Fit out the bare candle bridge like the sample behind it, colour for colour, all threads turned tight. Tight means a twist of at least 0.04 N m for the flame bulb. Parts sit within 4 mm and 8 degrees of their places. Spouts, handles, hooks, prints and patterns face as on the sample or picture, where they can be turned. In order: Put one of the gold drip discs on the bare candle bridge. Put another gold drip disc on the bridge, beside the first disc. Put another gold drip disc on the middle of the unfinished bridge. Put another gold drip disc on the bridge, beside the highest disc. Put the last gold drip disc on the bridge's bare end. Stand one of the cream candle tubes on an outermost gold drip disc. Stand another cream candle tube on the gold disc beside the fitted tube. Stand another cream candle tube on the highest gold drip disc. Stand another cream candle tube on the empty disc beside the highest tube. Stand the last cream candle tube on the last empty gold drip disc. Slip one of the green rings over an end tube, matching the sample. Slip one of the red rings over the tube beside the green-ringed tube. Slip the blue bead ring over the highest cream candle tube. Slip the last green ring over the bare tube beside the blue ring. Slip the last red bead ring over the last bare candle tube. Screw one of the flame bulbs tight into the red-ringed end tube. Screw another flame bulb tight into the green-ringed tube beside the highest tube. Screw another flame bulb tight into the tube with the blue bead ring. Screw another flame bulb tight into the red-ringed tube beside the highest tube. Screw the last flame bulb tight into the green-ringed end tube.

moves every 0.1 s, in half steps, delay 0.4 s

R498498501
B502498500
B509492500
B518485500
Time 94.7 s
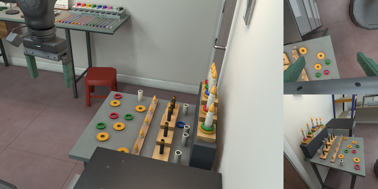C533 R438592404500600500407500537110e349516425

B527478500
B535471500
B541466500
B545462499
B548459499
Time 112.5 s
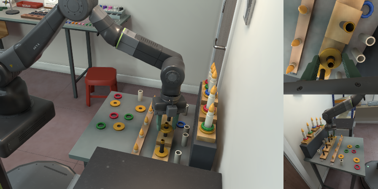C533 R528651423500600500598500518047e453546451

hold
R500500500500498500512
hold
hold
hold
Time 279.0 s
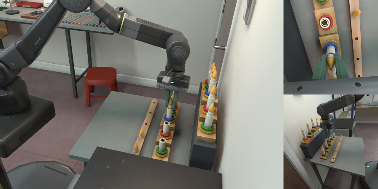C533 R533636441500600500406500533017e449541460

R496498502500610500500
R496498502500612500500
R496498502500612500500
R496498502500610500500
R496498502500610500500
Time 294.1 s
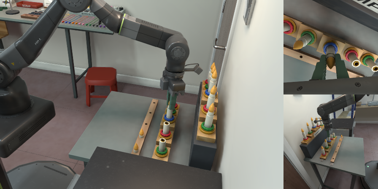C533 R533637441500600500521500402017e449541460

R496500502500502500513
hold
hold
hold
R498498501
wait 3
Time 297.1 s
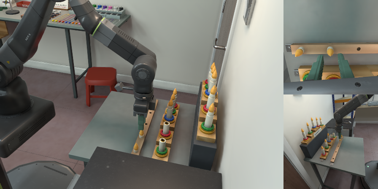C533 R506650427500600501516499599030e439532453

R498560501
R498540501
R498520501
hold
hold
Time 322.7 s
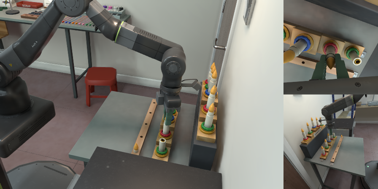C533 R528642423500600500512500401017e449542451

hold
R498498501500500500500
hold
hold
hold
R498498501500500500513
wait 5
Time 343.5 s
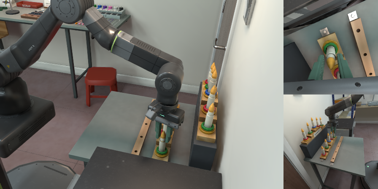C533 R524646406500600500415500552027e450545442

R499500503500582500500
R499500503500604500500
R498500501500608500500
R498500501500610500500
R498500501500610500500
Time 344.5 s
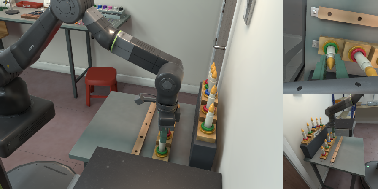C533 R524646406500600500511500599017e450544442

R498500501500610500500
R498500501500610500500
R498500501500610500500
R498500501500610500500
R498500501500610500500
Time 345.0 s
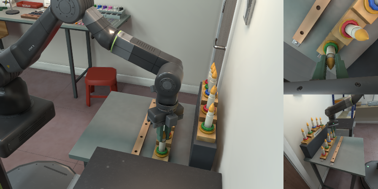C533 R524646406500600500595500530017e450544442

R498500501500610500500
R498500501500610500500
R498498501500610500500
R498498501500608500500
R498498501500574500500
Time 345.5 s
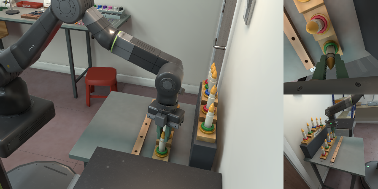C533 R524646406500600500574500433017e450545442

hold
R498498501500506500500
hold
hold
R498498501499498498510
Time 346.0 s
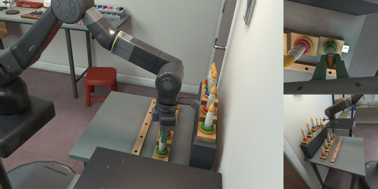C533 R524646406500600500499500400017e450545442

hold
R498498501500500500500
hold
hold
hold
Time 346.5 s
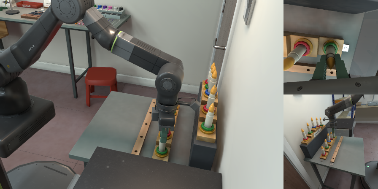C533 R524646406500600500498500400017e450545442

R498500501500498500500
R498500501500462500500
R499498503500418500500
R499498503500396500500
R498498501500390500500
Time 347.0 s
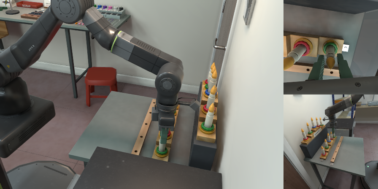C533 R524646406500600500498500400027e450545442

R498498501500390500500
R498498501500390500500
R498500501500390500500
R498500501500390500500
R498498501500390500500
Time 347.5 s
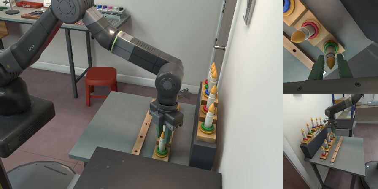C533 R524646406500600500579500438027e450545442

R498498501500390500500
R498498501500390500500
R499498503500388500500
R499498503500388500500
R498498501500390500500
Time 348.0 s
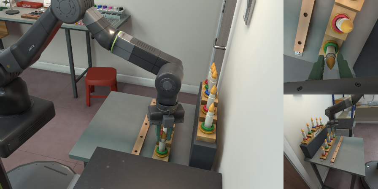C533 R524646406500600500596500527027e450545442

R498500501500390500500
R498500501499390498500
R498498501499390498500
R498498501498390501500
R498498501498390501500
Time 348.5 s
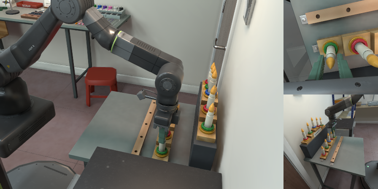C533 R524646406500600500525500597027e450545442

R499498503500392500500
R498498501500428500500
R498500501500472500500
hold
hold
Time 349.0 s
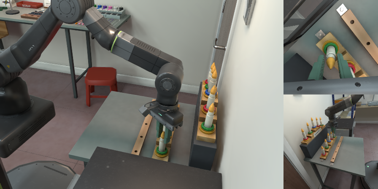C533 R524646406500600500422500563027e450545442

R498498501500500500486
hold
hold
hold
R498498501499504498500
R498498501500538500500
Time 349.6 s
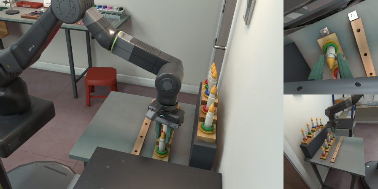C533 R524647406500600500415500552018e450545442

R498498501500582500495
R498498501500604500500
R498498501500608500500
R498498501500610500500
R498498501500610500500
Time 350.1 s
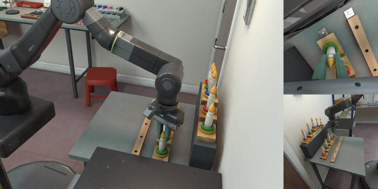C533 R524647406500600500427500569017e450545442

R498498501500610500500
R498498501500610500500
R498498501500612500500
R498498501500612500500
R498498501500610500500
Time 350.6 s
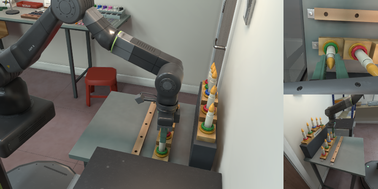C533 R524647406500600500532500595017e450545442

R498498501500610500500
R498498501500610500500
R498498501500610500500
R498498501500610500500
R498498501500610500500
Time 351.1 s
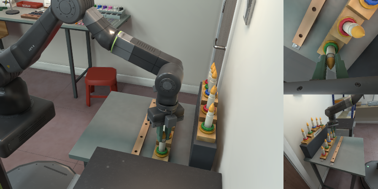C533 R524647406500600500595500530017e450545442

R498498501500610500500
R498498501500610500500
R498498501500610500500
R498498501499610498500
R498498501499576498500
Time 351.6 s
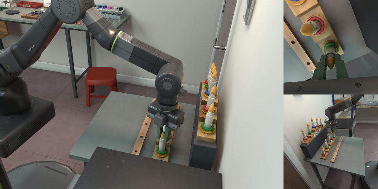C533 R524647406500600500574500433017e450545442

R498498501500532500500
hold
R498498501500504500504
hold
R498498501500502500513
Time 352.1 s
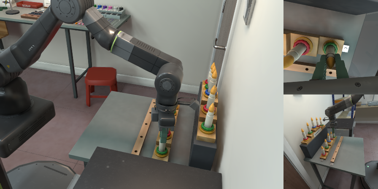C533 R524647406500600500500500400017e450544442

hold
hold
hold
hold
hold
R499472503500466500500
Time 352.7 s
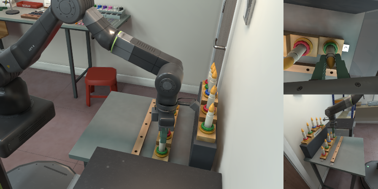C533 R524647406500600500498500400028e450545442

R499442503500432500500
R495424503499414498500
R489420505500404500500
R481420511500400500500
R473424517500400500500
R459430522500400500500
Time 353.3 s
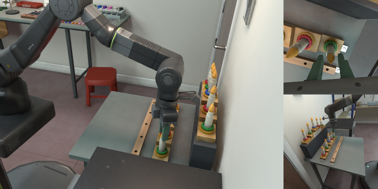C533 R524641406500600500523500403030e448542443

R450438526500400500500
R440452533500400500500
R434464538498400501500
R430474540498400501500
R429482541501400502500
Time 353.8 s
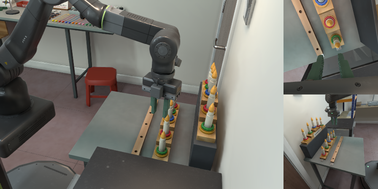C533 R516618410501600500595499469030e434528447

R428484539501400502500
R430484538500402500500
R436486537498412501500
R448488529498428501500
R470494516501458502500
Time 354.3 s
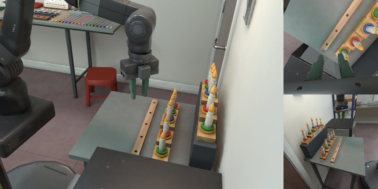C533 R498611420500600500581499559030e416516453

R490498507
hold
R498498501500500500500
hold
hold
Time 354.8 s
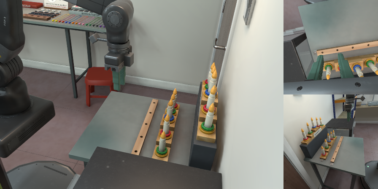C533 R485608427501600500531500595030e406511457

hold
hold
hold
hold
hold
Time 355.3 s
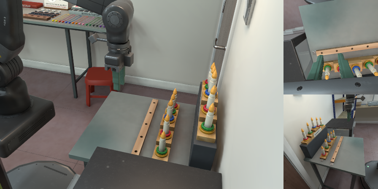C533 R485608427500600500530500595030e406511457

hold
hold
hold
hold
hold
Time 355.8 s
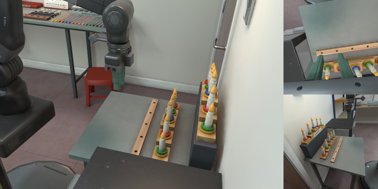C533 R485608427500600500530500595030e406511457

done
